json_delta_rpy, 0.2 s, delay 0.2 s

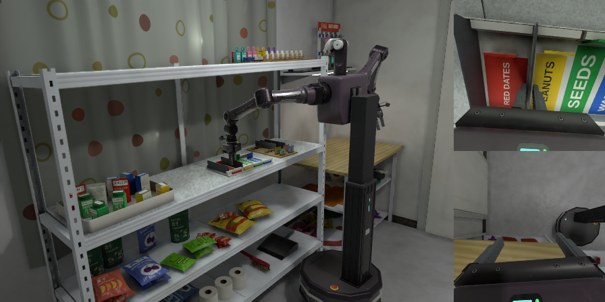R 73 -589 127, -29 -10 -95, -20 98 -4, 110. L 437 521 38, -1 -1 -100, -1 -100 1, 13. Base. Camera -1055 1798 633, 75 -62 -26, -65 -76 -5

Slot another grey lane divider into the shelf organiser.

{"left": {"position": {"x": 0.8, "y": -0.1, "z": 10.5}}}
